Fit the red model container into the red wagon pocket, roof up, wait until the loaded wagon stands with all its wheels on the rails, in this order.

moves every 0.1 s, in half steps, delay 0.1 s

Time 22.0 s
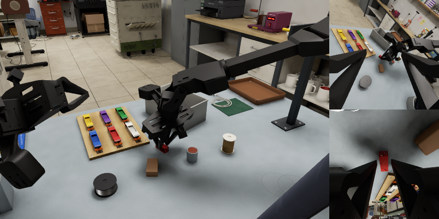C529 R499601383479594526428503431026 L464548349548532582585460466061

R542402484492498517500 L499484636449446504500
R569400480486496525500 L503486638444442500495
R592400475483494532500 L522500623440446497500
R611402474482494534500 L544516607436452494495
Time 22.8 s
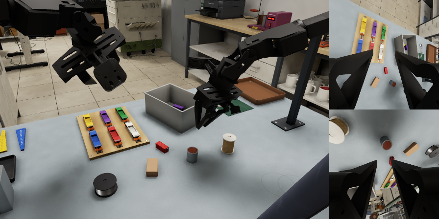C529 R526580376461591512433481429026 L472554385506580559584464540041

R540460493496500512500 L617564522435480490500
R524472495 L616572506435486490492
R511478499 L610574488436492491500
L601572474436496491500
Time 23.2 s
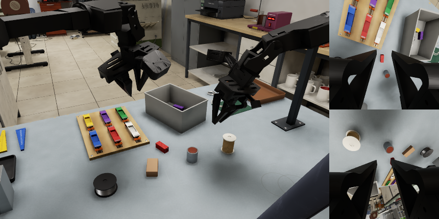C529 R533577375458590510434477429026 L488567390504596526577480561028

L584572466445500493500
R499480502501500506500 L568574464454502495500
L547578468469504494500
L529576475482506497500
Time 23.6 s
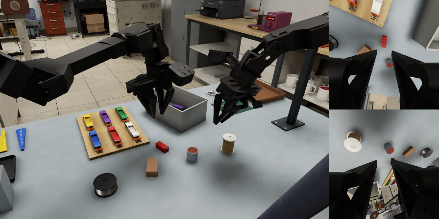C529 R534577375458590510434477429026 L500582385505600495576499565028

L517562485
L510548493500502497500
L510534497
L508524499
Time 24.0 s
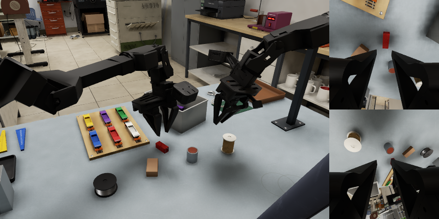C529 R534577375458590510434477429026 L502593382506599490577502564028

L507516498501502498500
L507508498
hold
hold
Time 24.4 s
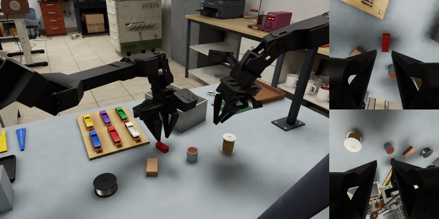C529 R534577375458590510434477429026 L502597382506599489577503564028

hold
hold
L504476505505500494500
L503466510509500492500
L500470513510500487500
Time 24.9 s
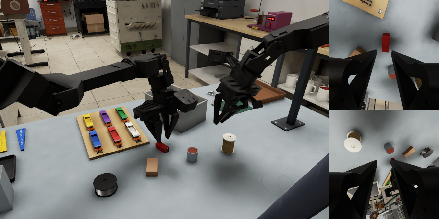C529 R534577375458590510434477429026 L503598382506599489577503564028

L499478517
L498496516509498489500
L496514512503498492500
L498514509
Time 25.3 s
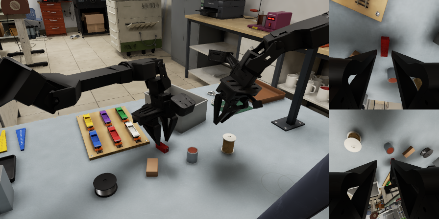C529 R534577375458590510434477429026 L502601383509599490577499564028

L500506507502500497500
hold
hold
hold
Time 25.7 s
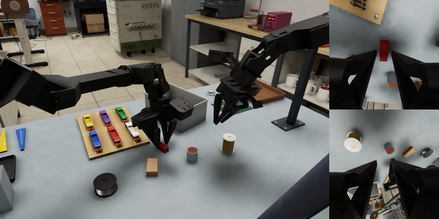C529 R534577375458590510434477429026 L502603383510599490577499564028

L499492504501500498485
hold
hold
L501490506
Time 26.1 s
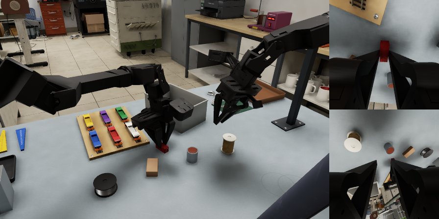C529 R534577375458590510434477429026 L502604383510599490577499564015

L501490506501500498496
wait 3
L504464508506498495500
L506440512509498494500
L502418517512498494500
L491400521513500493500
L472394529519506492500
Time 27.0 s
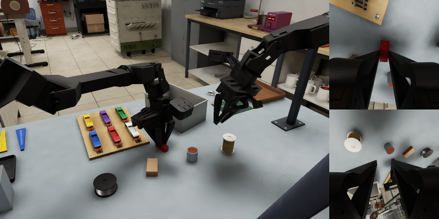C529 R534577375458590510434477429026 L502602383509599490577499564014

L449400537523512493500
L423414544528518493500
L407432552528524496500
L400456555516528499500
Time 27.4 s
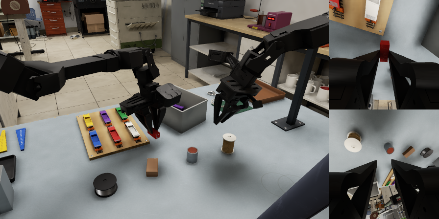C529 R534577375458590510434477429026 L494593387511599498582493557014

L399480553499530504500
L403490547488526506500
L414502540482522507500
L437500530486514505500
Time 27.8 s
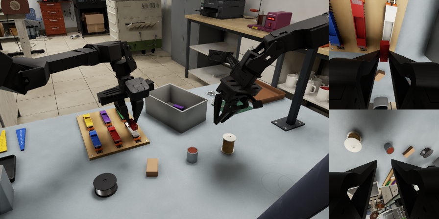C529 R534577375458590510434477429026 L478592395508600495591495542014

L462492524
L483486515
L494484511
hold
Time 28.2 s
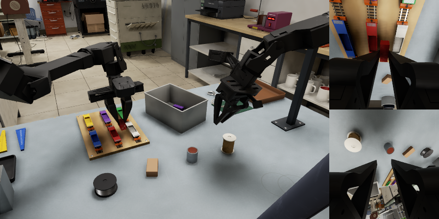C529 R534577375458590510434477429026 L471594397505599488592499538014

L497484508503500500500
hold
hold
L494474505506500499500
L488464503508500499500
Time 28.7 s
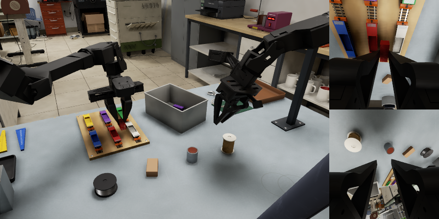C529 R534577375458590510434477429026 L471594397505599488592500538014

L478464499
L472460497
L471460498511500499500
L474468501508500499500
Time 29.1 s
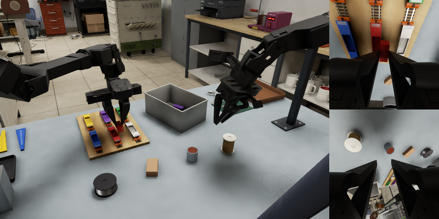C529 R534577375458590510434477429026 L469595396504599487593501538014

L483472502
L489470504
L495466506
L497462508510500497500
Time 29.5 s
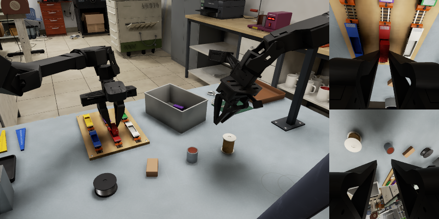C529 R534577375458590510434477429026 L466596395503599487593502538014

hold
hold
L503472510507500498500
L506484509504500498500
L506486509502500497500
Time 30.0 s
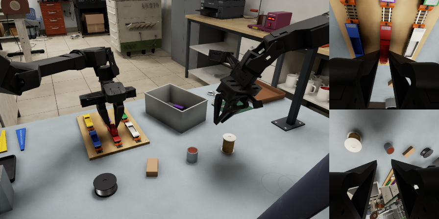C529 R534577375458590510434477429026 L465597395503599487593502537014

hold
L505488506
hold
hold
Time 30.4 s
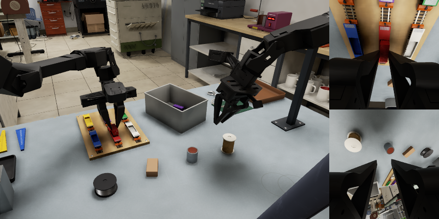C529 R534577375458590510434477429026 L466597395504599487593502537014

L502490507
L504494505503500500500
L502498504
L502498504501500498500
L502498504
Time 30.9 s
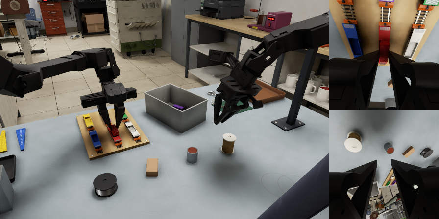C529 R534577375458590510434477429026 L466598395503599486593502537014

L500500503500500500500
L502502501
L502504501
L502504501500500500500
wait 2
L501476506506500499500
L501454511511500496500
L501446508
L502444507
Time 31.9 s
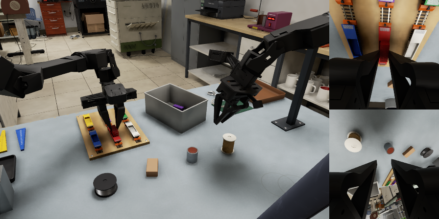C529 R534577375458590510434477429026 L466598395504599486593502537015

hold
hold
L501458506507500498500
hold
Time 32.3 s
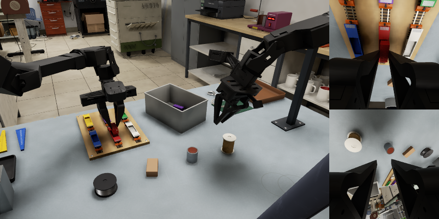C529 R534577375458590510434477429026 L466596395504599487593501537014

hold
L502474504504500498500
L502486501501500498500
L502492501
L502496501500500500500
L502498501
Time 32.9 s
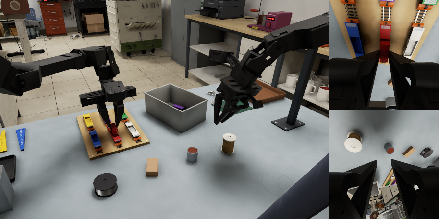C529 R534577375458590510434477429026 L466596395504599486593502537014

L502500501
hold
hold
L502490504
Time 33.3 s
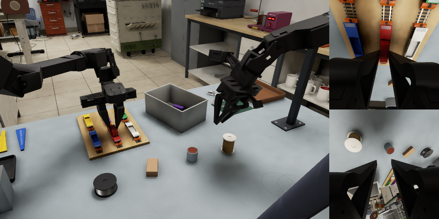C529 R534577375458590510434477429026 L466598395503599485593503537014

hold
hold
L502484507504500498500
L504480511507500498500
hold
hold
L503476512508500496500
L505474514
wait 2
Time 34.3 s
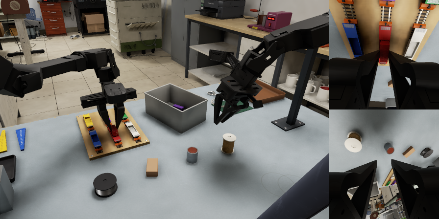C529 R534577375458590510434477429026 L466598395504599486593502537014

L503474510507500498500
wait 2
L504476511
L505476514510500497500
L504476511507500498500
L502476507504500498500
L502476501
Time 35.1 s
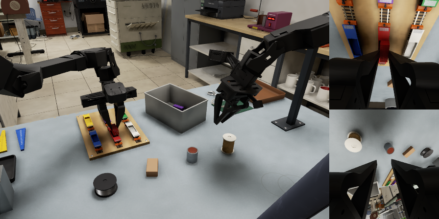C529 R534577375458590510434477429026 L466597396504599487593501537014

L502476501503500500500
hold
hold
L502476501503500500500
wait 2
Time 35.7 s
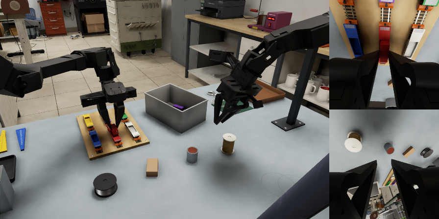C529 R534577375458590510434477429026 L466597395503599486593502537014

hold
L505476504504500498500
hold
L505478504
R496480502 L505486506
L505494506504500498500
L507498508
L506502505501500498500
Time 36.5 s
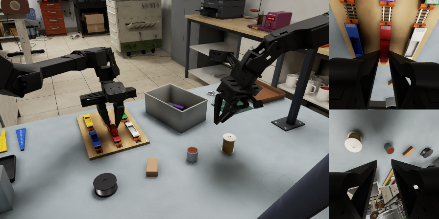C529 R534577375458590510434477429026 L466597395503599485593503537014

L505502504
L506500502501500498500
L505500504501500498500
L506500502
